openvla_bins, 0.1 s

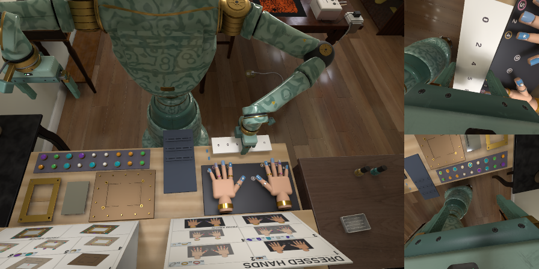R -418 -115 649, -4 46 89, -100 3 -7, 110. L 161 36 926, -5 48 88, 8 88 -47, 70. Base. Camera 1682, 5 -47 -88

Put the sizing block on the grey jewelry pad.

128 128 128 128 128 128 255 119 126 122 129 121 115 143 128 128 128
